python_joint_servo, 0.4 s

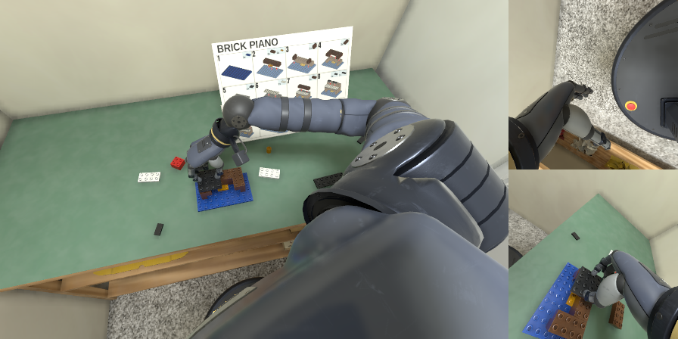R joints 24 56 -43 117 68 -57 -16, 424 -180 875, -4 2 -100, 51 86 -1, 21, tips 15 22 124, 15 72 125, 7 44 65, -10 42 58, -21 41 53. L joints -25 6 1 60 0 -50 29, 32 271 460, -72 -21 -66, -53 -44 72, 96, tips 15 12 123, 21 -106 124, 4 -106 125, -13 -107 122, -28 -104 102. Torso joints 739. Base. Head -43 58. Camera 100 -47 1436, 39 -36 -85, -69 -73 0
right.servo_j([0.427, 0.982, -0.752, 2.049, 1.194, -1.002, -0.274])
right.gripper.move(0.021)
right.move_thumb(0.015, 0.022, 0.124)
right.move_index(0.015, 0.072, 0.125)
right.move_middle(0.007, 0.044, 0.065)
right.move_ring(-0.010, 0.042, 0.058)
right.move_little(-0.021, 0.041, 0.053)
left.servo_j([-0.434, 0.099, 0.010, 1.039, -0.005, -0.867, 0.513])
left.gripper.move(0.096)
left.move_thumb(0.015, 0.012, 0.123)
left.move_index(0.021, -0.106, 0.124)
left.move_middle(0.004, -0.106, 0.125)
left.move_ring(-0.013, -0.107, 0.122)
left.move_little(-0.028, -0.104, 0.102)
torso.move(0.739)
base.move(0.000, 0.000, 0.000)
head.move(-0.758, 1.012)

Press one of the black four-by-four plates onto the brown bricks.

right.servo_j([0.430, 0.974, -0.753, 2.016, 1.240, -1.008, -0.300])
right.gripper.move(0.006)
right.move_thumb(0.015, 0.028, 0.123)
right.move_index(0.015, 0.066, 0.124)
